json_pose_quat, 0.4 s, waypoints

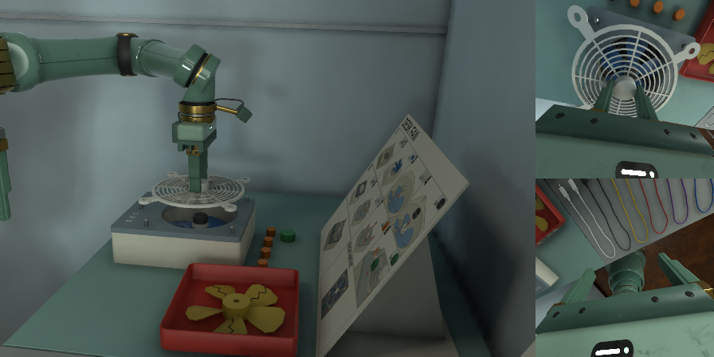R 441 -87 1014, 0 0 -100, 0 -100 0, 110. L 428 407 909, 0 0 -100, 26 -96 0, 36. Base. Camera 861 -351 1205, -34 89 -31, 93 37 3
{"right": {"position": [0.441, -0.087, 1.014], "rotation": [0.000, 1.000, 0.000, -0.001], "gripper": 0.110}, "left": {"position": [0.428, 0.407, 0.909], "rotation": [0.002, -0.991, -0.134, 0.002], "gripper": 0.036}, "base": [0.000, 0.000, 0.000]}

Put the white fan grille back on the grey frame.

{"right": {"position": [0.440, -0.087, 1.014]}, "left": {"position": [0.436, 0.397, 0.911], "rotation": [0.001, -0.991, -0.134, -0.002], "gripper": 0.026}}
